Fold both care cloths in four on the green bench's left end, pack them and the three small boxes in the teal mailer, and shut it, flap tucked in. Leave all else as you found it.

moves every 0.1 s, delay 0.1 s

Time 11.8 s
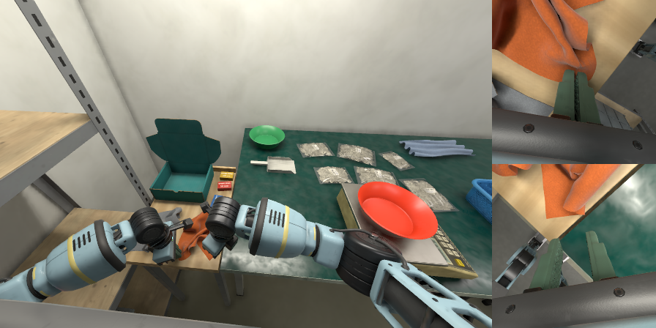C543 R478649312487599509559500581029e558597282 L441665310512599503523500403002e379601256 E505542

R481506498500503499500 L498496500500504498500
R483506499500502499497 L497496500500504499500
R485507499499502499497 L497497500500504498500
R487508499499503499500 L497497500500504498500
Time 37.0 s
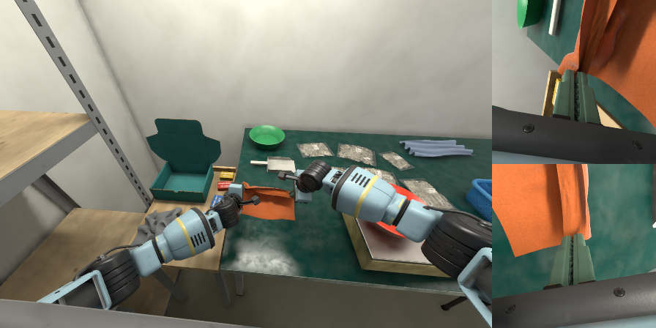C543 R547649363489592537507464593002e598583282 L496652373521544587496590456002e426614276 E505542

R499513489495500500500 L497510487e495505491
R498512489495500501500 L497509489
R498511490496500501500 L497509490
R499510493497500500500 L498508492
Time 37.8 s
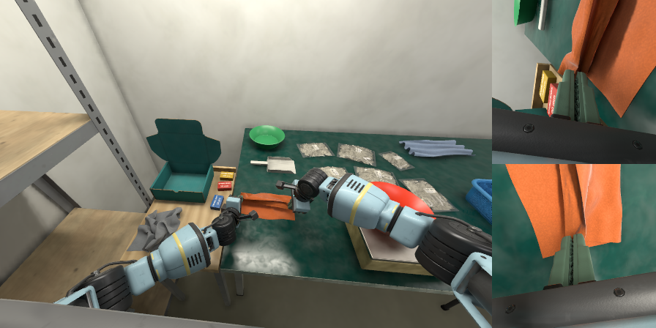C543 R546657356488596527508474596002e597586281 L495658366521542588496591458002e424617272 E505542

L500500500
hold
hold
R501501500499500500500 L500501500498500500500
R500503499497500499500 L500501499497500500500
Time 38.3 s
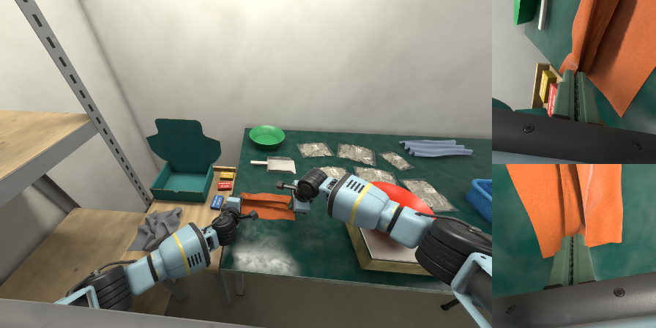C543 R546657356488596526508475596002e597586281 L495658366521543588497590457002e424617272 E505542

R500505498495500499500 L500500499495499501500
R500506498494500499500 L500501498493499501500
R500506498494500499500 L500501498493500501500
R500506497494501499500 L499502498493500501500
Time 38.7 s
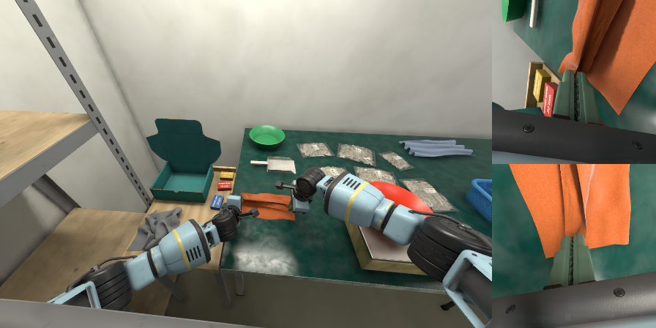C543 R545660355489598518507483598002e592586283 L495658365520551584496586449002e423615274 E505542

R500506497494501499500 L500501498493500500500
R500506497494500500500 L500501498493500500500
R500505498495500500500 L500501498494500501500
R500503498496500499500 L500501499496500501500
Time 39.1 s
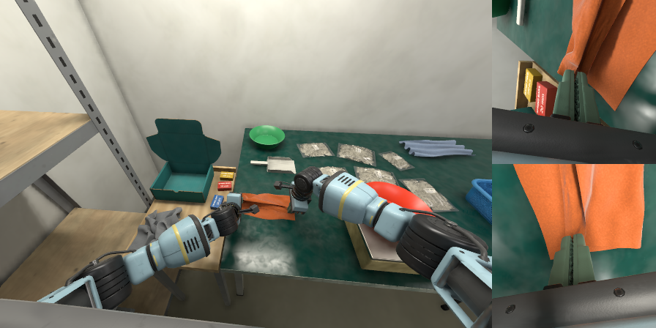C543 R545662354490599509508491599002e588587285 L495659364520559578495580440002e423613277 E505542

L499501500498500500500
hold
hold
L500500500
R500501500500500500510 L500500500500500500510
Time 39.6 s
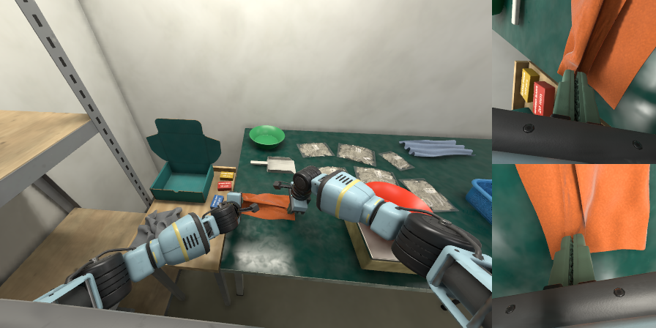C543 R545662354491599508508493599002e587587285 L495659364520561577495579439002e423613277 E505542

R500501500500500500506 L500500500500500500506
hold
L500500500500500500497
hold
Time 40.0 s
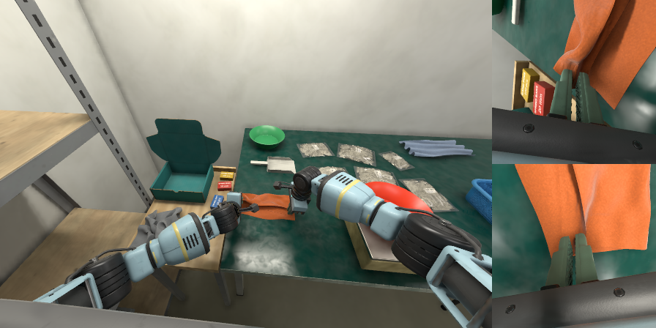C543 R546663354491599508508493599006e587587285 L495659364520561577495579439003e423613277 E505542

L500500500500500500505
R500500500500500500506 L500500500500500500509
hold
hold
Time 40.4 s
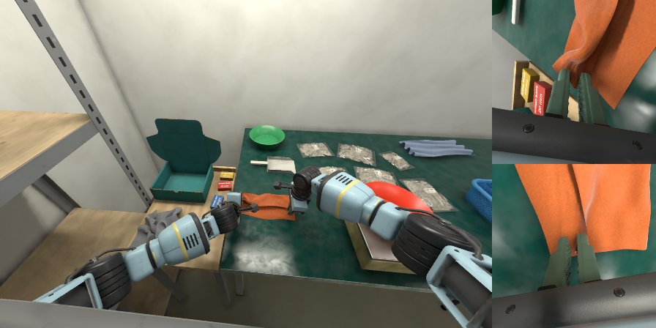C543 R546663354491599508508493599012e587587285 L495659364520561577495579439012e423613277 E505542

hold
R500500500500500501506 L500500500500500500506
hold
R500500500500500500506 L500500500500500500506
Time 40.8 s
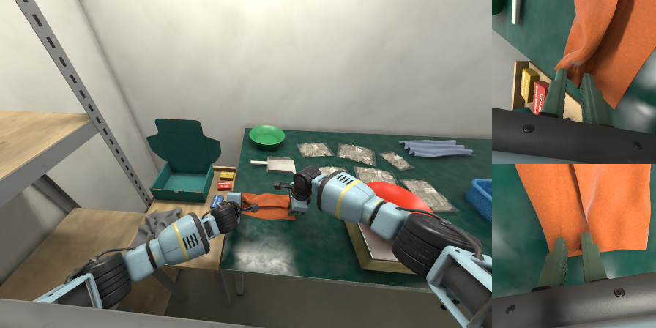C543 R546663354490599508508493599018e588587285 L495659364520561577495579439018e423613277 E505542

hold
R500500500500500500506 L500500500500500500506
hold
hold
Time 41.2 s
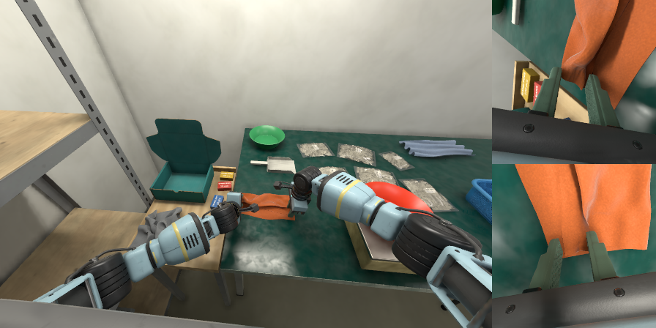C543 R546663354490599508508493599030e588587285 L495659364520561577495579439030e423613277 E505542

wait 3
R500495499 L499496497497500500500
R500490499 L499491493493500501500
R501484499 L498486491490500501500
R501482499 L498485491487500501500
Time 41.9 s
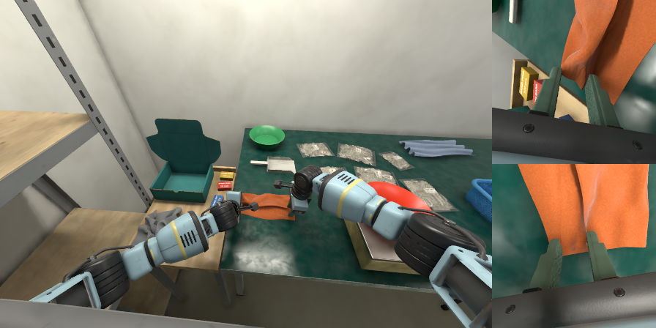C543 R546660353490599508508493599030e590585285 L494656362520566572494574433030e421611279 E505542

R501483500 L499487494485500501500
R501486500501500501500 L500491498485500501500
R501487500 L500494500485500501500
R502488500501500501500 L500495501485500501500
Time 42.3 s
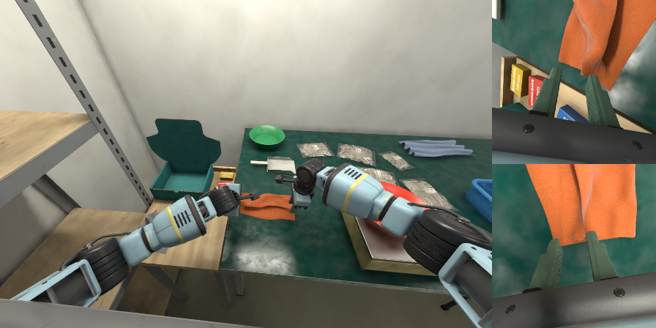C543 R546653353489599509508492599030e593583285 L494652360519579558493560421030e421607284 E505542

R502490500502500501500e509493499 L500495501485500501500
R502493500 L500497501486500501500
R501495501501500501500 L500498501489500501500
R501498500 L501500500492500501500
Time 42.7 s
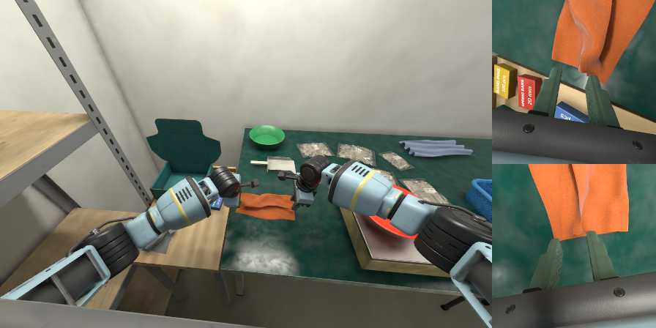C543 R547648353488599511508490599030e596581284 L494650360517591537492539408030e426601291 E505542

hold
L500499500
hold
hold
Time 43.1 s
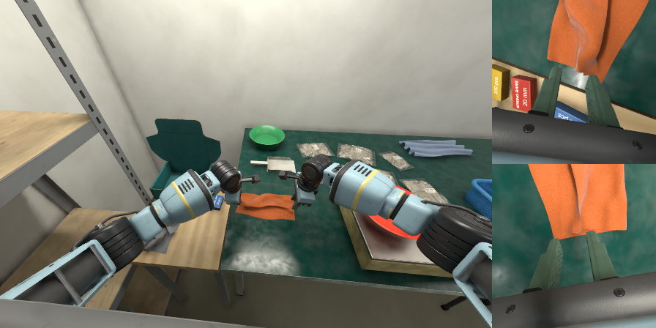C543 R547648353487599511508489599030e597581284 L494649360517593533492534406030e428600291 E505542

R500499501 L500499501
R500498501
Re505504501 L500498501e497503504
R500499500e508508503 Le496508506
R500500499500500500500e510510504 L500500499e496513507
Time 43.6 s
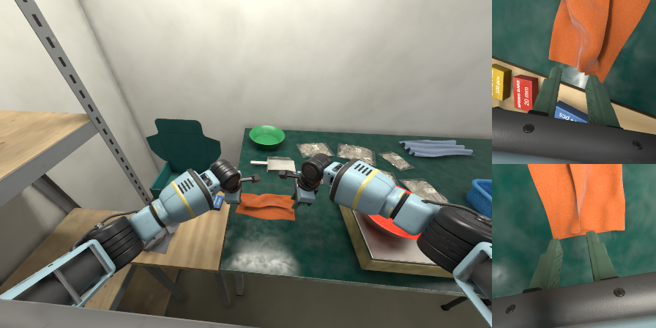C543 R547647352487599511508490599030e598581283 L494648359517593533492534406030e427600291 E505542

R500495502e510509504 Le496513508
Re510512505 Le496516508
Re509514505 Le497518509
Re509515505 Le498518509
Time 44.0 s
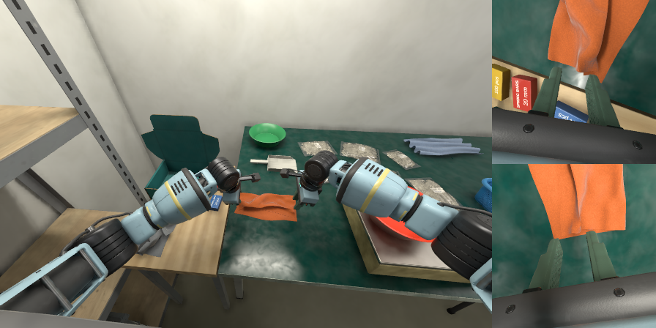C543 R546638347487598512508489599030e601578280 L493640353517593533492534406030e424599289 E505542

Re508515505 Le498518510
R500500500e507515505 L500499500e499518510
Re506515505 Le500517509
Re505514505 L500500500e500516509
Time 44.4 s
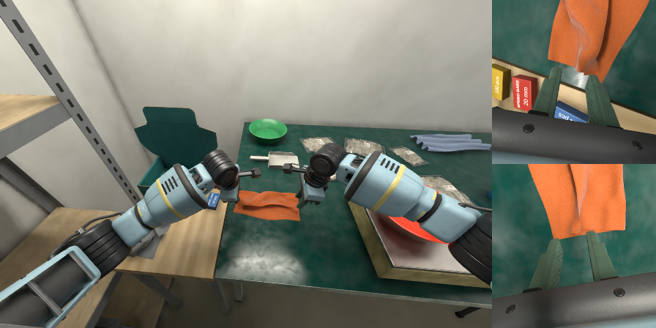C543 R546627341487598512508489599030e604575277 L493629348517593533492534406030e423597288 E505542

Re504514505 Le501516509
R500500500e504513504 Le502515508
Re503511504 L501500500e502512507
R500501500e502509503 L501500500e501510506
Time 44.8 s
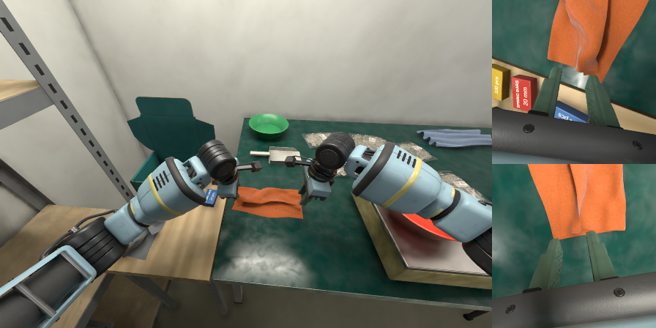C543 R546619338487598512508489599030e605570275 L492620345516593533492534406030e423593287 E505542

Re501508502 L500501500499500500500e501508504
Re501506502 Le501506503
L500501500
hold
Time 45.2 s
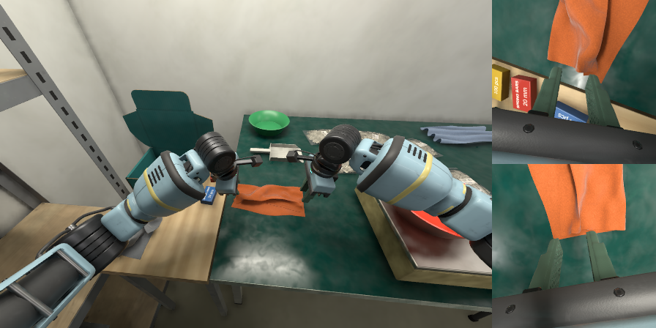C543 R546613336487598512508489599030e606568275 L492614343517593532492534406030e423591288 E505542

hold
hold
hold
hold
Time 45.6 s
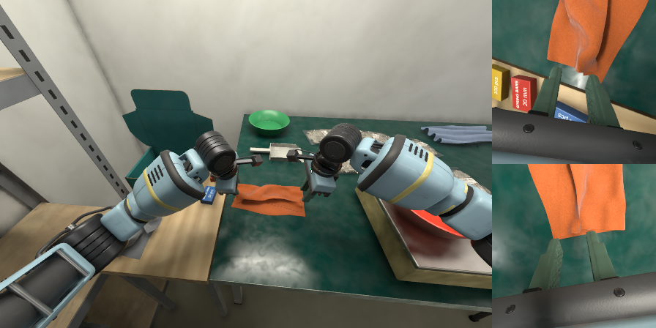C543 R546613336487598512508489599030e606568275 L492614343517593532492534406030e423591288 E505542

R496501502499500500500
R492501504499500500504
R487501507499500499500
R483502509498500498503
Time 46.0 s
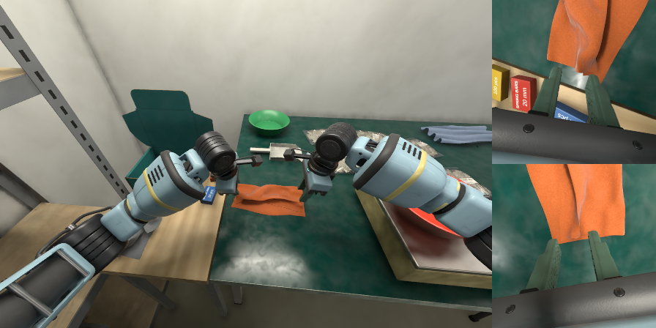C543 R542613338488599510508490599034e602568277 L492614343517593532492534406030e423591288 E505542

R481503510497500498500
R480503510497500498500
R481504510497500498500
R482505509497500497506
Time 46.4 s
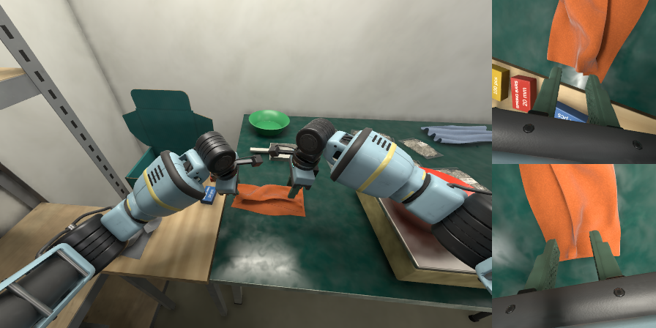C543 R535614342490599506508495600037e594567281 L492614343516593532492534406030e423591288 E505542

R484506507497500497500
R485507506498500498500
R487508505498500499500
R489510504498500499500
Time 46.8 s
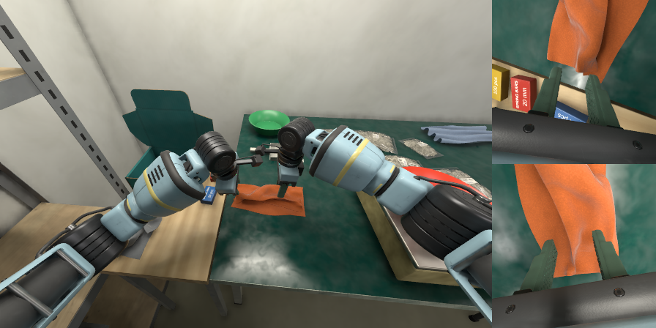C543 R527618345494600501508499600043e580567286 L492614343516593532492534406030e423591288 E505542

R490515503
R491520502
R495520502
R498517502
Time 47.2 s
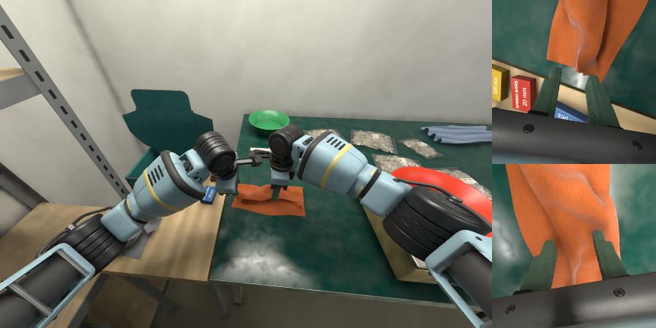C543 R523625347495600500508500600043e575570286 L492614343517593532492534406030e423591288 E505542

R500513502
R500509501
hold
R500501500
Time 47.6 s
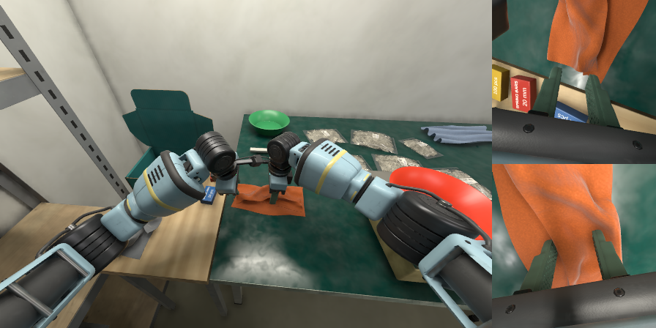C543 R523629347495600500508500600043e574572286 L492614343517593532492534406030e423591288 E505542

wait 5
R500501500
R500502500500500500507
R500502499
R500501498500500500510
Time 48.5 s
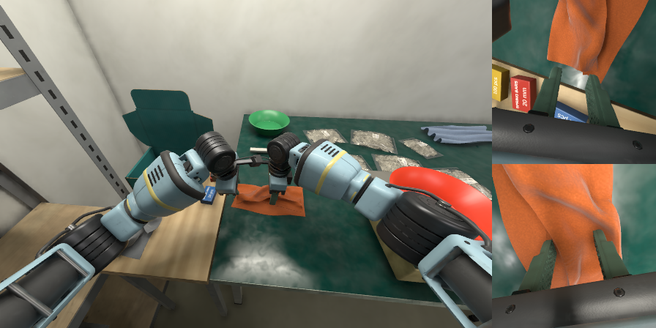C543 R523630347495600500508500600049e574572286 L492614343517593532492534406030e423591288 E505542

R500501497
R500501497500500500506
R500501497
R500501497500500500506
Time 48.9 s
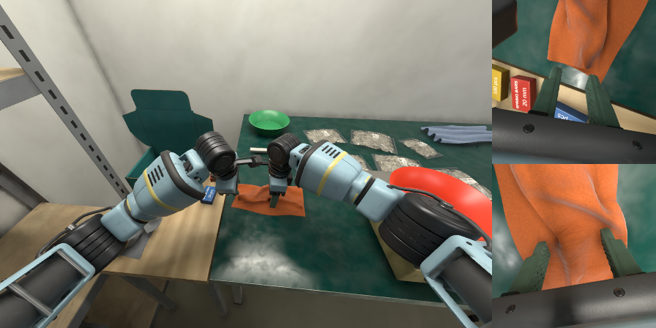C543 R523630346495600501508500600061e575572286 L492614343517593532492534406030e423591288 E505542

R500501497
R500501497500500500506
R500501497
R500501497500500500506
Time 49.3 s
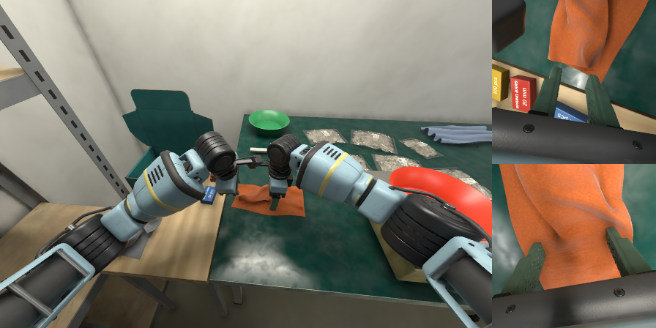C543 R523630345495600501508500600072e576573285 L492614343517593532492534406030e423591288 E505542

R500501497
R500501497500501500506
R499501497
R499501498500500500500
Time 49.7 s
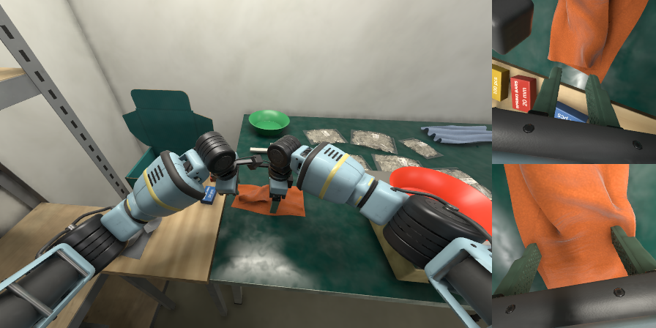C543 R523630343495600501508500600083e577573285 L492614343517593532492534406030e423591288 E505542

hold
R500501499
hold
hold
L501500500499500500503
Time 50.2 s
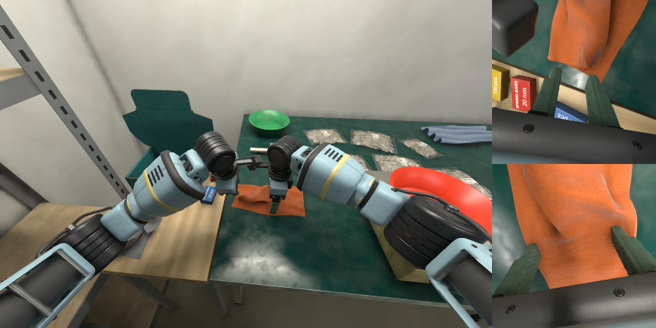C543 R523630343495600501508500600083e577573285 L492614343517593532492534406030e423591288 E505542

L503500500497500499508
L505501500494500499500
L507503499492500498507
L508504499491501498500
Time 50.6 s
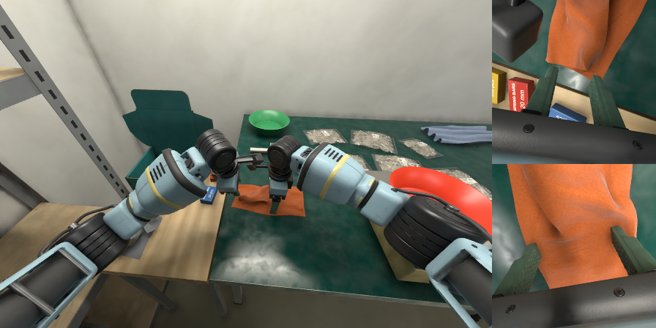C543 R523630343495600501508500600083e577573285 L494615343518595526493528404044e426590289 E505542

L507505499490501498506
L507506500490500498500
L507507500490500498507
L508508499490501498500
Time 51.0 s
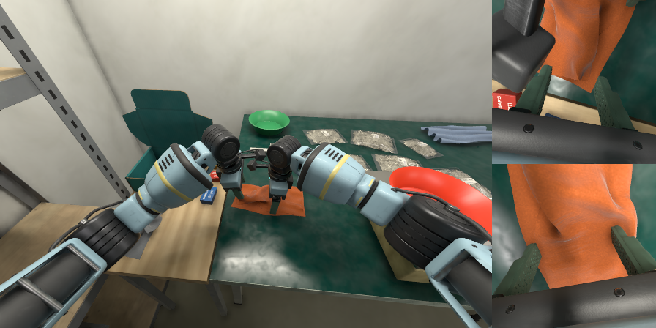C543 R523630343495600501508500600083e577573285 L497617343521597511493513401057e431589290 E505542

L507509500491501498500
L507510500493500498500
L506511500495500499500
L506513501
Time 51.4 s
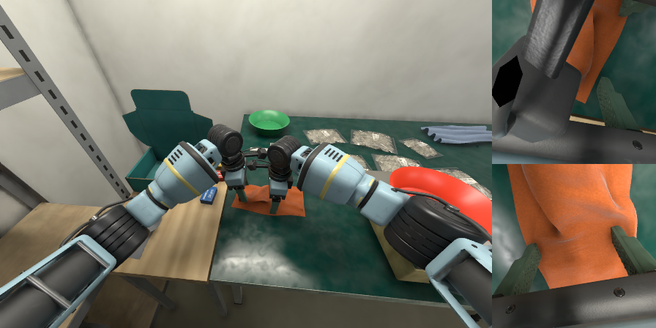C543 R523630343495600501508500600083e577573285 L500622343524597499492501400058e436588291 E505542

L505514502500500500503
L504512501
L503508501
L502504503500500500495
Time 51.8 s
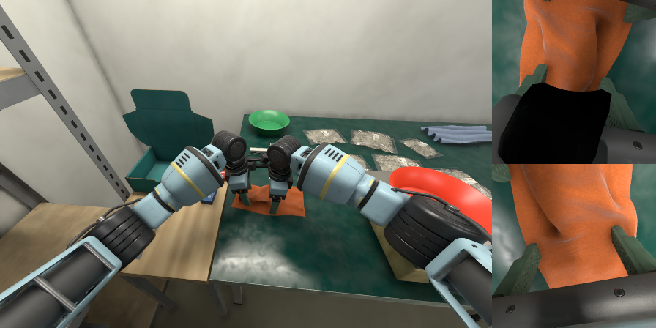C543 R523630343495600501508500600083e577573285 L503627343524597498492500400061e438589290 E505542

L500502504500500500491
L500501505
L500501505500500500496
L501500505
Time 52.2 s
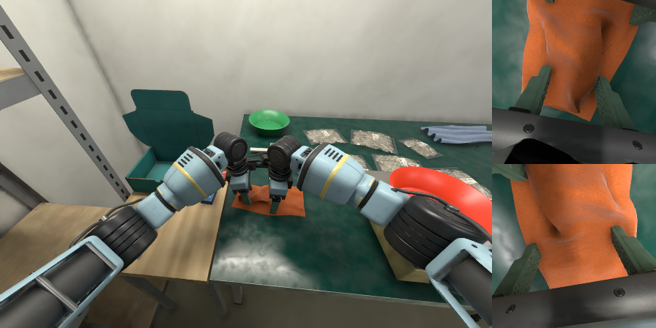C543 R523630343495600501508500600083e577573285 L503628345524597498492500400048e439588291 E505542

L501500505500500500496
L500500505
L500501504500500500496
L500501504
